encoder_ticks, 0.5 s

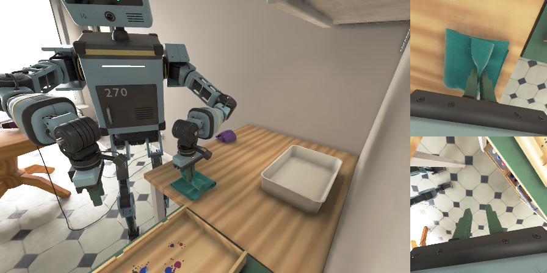R joints 99 13 -98 60 93 -82 -42, 566 -94 116, -9 1 -100, 100 -2 -9, 28. L joints 71 35 -70 93 61 -96 82, 471 206 53, -5 9 -99, 48 -87 -10, 7. Torso joints 485. Base. Camera 1065 55 510, -86 30 -41, 32 95 2
3172,2194,931,2730,3110,1119,1573,28,2857,2443,1248,3109,2747,956,2983,7,485,0,0,2048

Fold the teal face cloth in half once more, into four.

3172,2194,931,2730,3110,1119,1573,28,2854,2412,1245,3077,2732,964,2981,28,485,0,0,2048
